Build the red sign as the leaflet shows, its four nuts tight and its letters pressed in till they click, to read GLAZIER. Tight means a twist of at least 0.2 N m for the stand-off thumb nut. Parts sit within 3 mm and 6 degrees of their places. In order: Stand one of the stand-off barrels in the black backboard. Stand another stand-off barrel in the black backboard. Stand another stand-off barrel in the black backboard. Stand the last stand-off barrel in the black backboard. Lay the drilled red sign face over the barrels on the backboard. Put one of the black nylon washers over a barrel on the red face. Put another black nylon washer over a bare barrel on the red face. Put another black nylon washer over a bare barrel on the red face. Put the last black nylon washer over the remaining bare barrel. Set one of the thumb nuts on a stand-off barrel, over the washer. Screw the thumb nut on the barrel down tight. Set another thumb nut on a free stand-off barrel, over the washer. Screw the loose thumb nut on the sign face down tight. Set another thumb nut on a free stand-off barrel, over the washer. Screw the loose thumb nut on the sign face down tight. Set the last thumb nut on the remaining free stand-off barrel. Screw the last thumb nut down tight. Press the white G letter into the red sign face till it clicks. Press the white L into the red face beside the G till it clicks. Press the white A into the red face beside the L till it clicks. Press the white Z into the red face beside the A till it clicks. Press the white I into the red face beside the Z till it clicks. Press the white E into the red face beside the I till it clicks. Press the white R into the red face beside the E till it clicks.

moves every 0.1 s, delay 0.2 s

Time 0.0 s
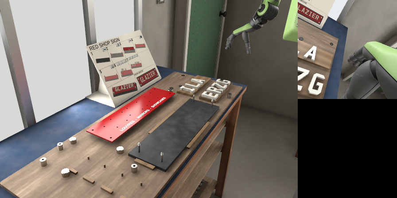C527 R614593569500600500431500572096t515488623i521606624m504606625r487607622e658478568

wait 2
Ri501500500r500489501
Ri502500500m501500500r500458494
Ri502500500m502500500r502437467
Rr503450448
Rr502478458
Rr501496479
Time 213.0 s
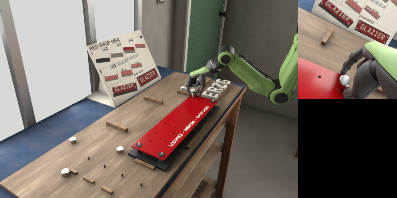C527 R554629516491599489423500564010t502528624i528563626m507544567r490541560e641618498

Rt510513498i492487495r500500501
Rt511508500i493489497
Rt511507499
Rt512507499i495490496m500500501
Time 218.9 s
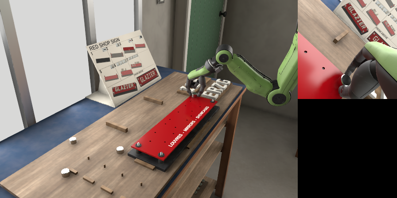C527 R554629516502600504408500539011t515528624i515565626m506543574r490540566e637618496

Rt501508498i501491497m500500497r500500497
Rt501511496i502488496
Rm500500497r500500497
Rt501512497i502488497m500500497r500500497
Rm500500497
Rm500500497r500500497
Rt501511497m500500497r500501497
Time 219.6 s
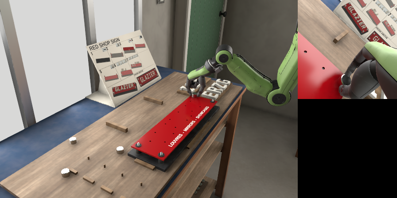C527 R554629516502600504408500539009t515530624i516563625m506543569r490540561e637618496

hold
Rm500500497r500501497
hold
Rm500500497r500501498
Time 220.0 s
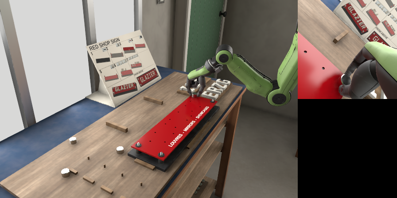C527 R554629516502600504408500539009t515530624i516563625m506544566r490541558e637618496

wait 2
Rt501507498i501494498m500500502r500499501
Rt500496500i500504500m500500503r500499502
Rt498495500i501505500m500500504r500499503
Rt493497500i506503500m500500503r500500503
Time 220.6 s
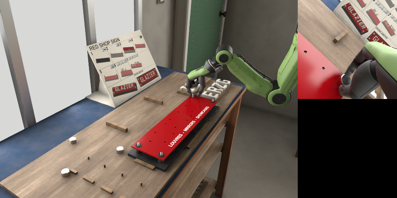C527 R554629516502600504408500539009t515529624i516563625m506543564r490542557e637618496

Rt488502500i512498500m500500503
Rt486506500i513494500r500500502
Rt491508500i509492500m500500502
Rt499509500i501491499
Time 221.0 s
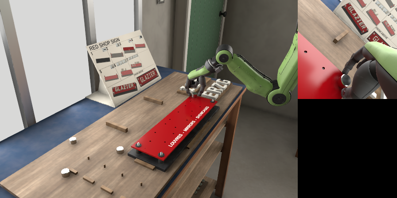C527 R554629516502600504408500539013t506527624i525566625m506543569r490541560e637618496

Rt508512499i495488497r500499501
Rt511513498i492487496m500500501
Rt512508499i494490497r500500501
hold
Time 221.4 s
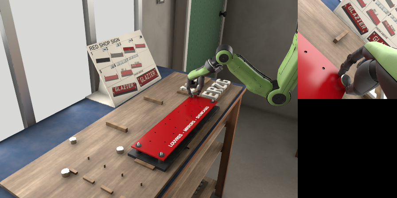C527 R554629516502600504408500539000t503536624i528558625m506543570r490540561e637618496

Rt512508498i495490496
Rt513509497i494490495
Ri493490495m500500501
Rt514510496i493489495r500500501
Rt515512496i494489495
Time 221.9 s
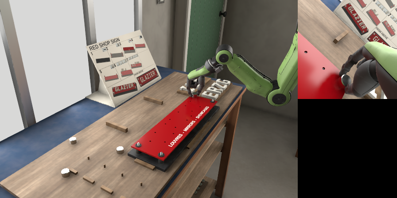C527 R554629515502600504408500539002t503535624i526559625m506543571r490541562e637618496

Ri495489496
hold
Rt513498501i497503501
Rt513495501i497506500
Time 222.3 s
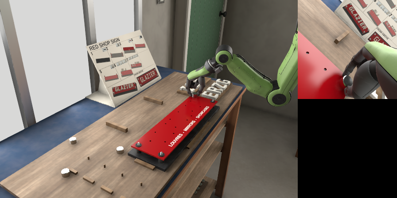C527 R553629515502600504408500539006t504531623i518561625m506543572r490541563e637618495

Rt511495501i498506500
Rt499497500i503503500
Rt490501500i510500500
Rt485505500i514495500
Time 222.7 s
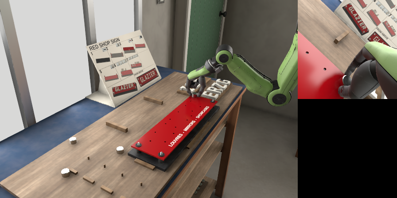C527 R554629516502600504408500539014t516526624i515567625m506543572r490541563e637618496

Rt486508500i512493500
Rt495509499i505492499
Rt504511499i497489498
Rt511513498i493486496
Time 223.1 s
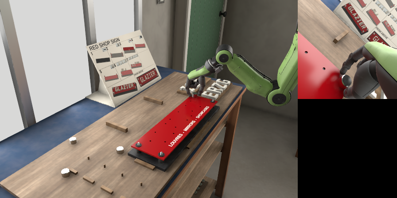C527 R554629516502600504408500539009t502529624i529563626m506543572r490541563e637618496

Rt512509499i493489497
Ri494490497
Rt512509498
Ri495490496
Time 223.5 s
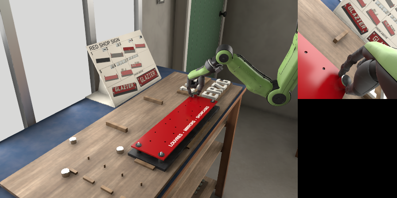C527 R554629516502600504408500539001t503535624i527558626m506543572r490541563e637618496

Rt513510497i494490495
Rt514510497i494490495
Ri494490495
Rt514513496
Ri496489496
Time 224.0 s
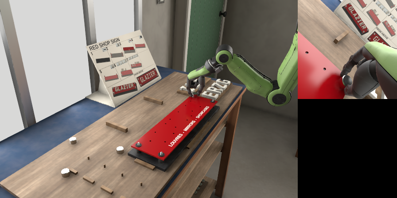C527 R554629515502600504408500539004t505532624i523559625m506543572r490541563e637618495

Rt511513496i498489496
Rt510507499i499495498
Rt509498500i499503499
Rt509494501i499507500
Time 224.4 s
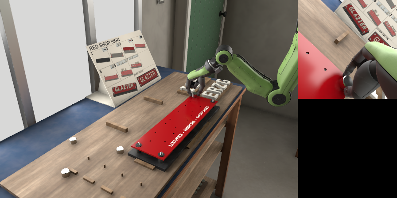C527 R553629515502600504408500539006t504531623i519561625m506543572r490541563e637618495

hold
Rt503497500i499503500
Rt502499500i498501500
hold
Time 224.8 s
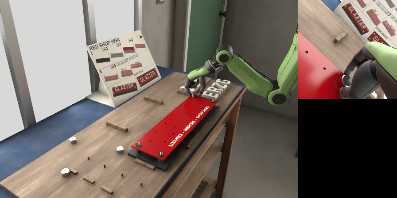C527 R554629516502600504408500539016t514525624i517568625m506543572r490541563e637618496

Rt499500500i500500501
Rt500500501i499500500m500500502r500500502
Ri499500500r500500503
Rt501498500i499502500m500500502
Ri499503500
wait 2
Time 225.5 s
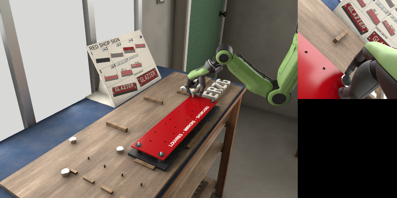C527 R554629516502600504408500539017t515524624i515569625m506543574r490541566e637618496

hold
R500496500499501500500
R500491500499503501500
R500486500498505501500
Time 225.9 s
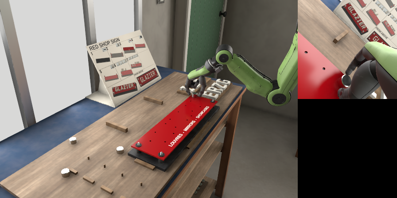C527 R554628516502600504408500540019t515523624i515571625m506543574r490541566e637618496

R500481500497506501500
R500485500498505501500
R500494500
hold
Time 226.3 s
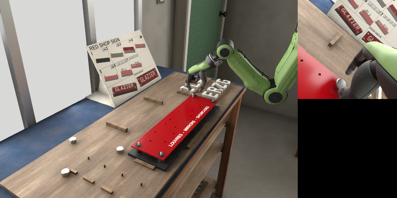C527 R554622516500600500412500547019t515523624i515571625m506543574r490541566e634617498

hold
hold
B501500504
B503500514
B506500527
